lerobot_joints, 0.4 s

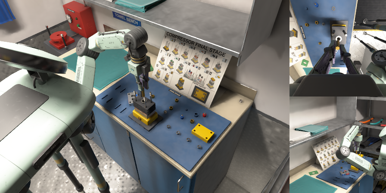R joints -28 119 49 111 -134 -111 2, 463 -206 238, 1 0 -100, -97 25 -1, 12. Torso joints 617. Base. Camera -163 -631 912, 59 40 -70, 48 -87 -9
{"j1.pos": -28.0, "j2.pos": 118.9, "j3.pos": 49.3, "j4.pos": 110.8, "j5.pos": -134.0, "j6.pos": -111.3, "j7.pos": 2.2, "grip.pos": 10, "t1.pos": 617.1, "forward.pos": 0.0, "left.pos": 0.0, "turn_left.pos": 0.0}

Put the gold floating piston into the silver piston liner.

{"j1.pos": -28.1, "j2.pos": 118.8, "j3.pos": 49.0, "j4.pos": 111.3, "j5.pos": -134.7, "j6.pos": -111.1, "j7.pos": 1.6, "grip.pos": 6, "t1.pos": 617.5, "forward.pos": 0.0, "left.pos": -0.1, "turn_left.pos": 0.0}
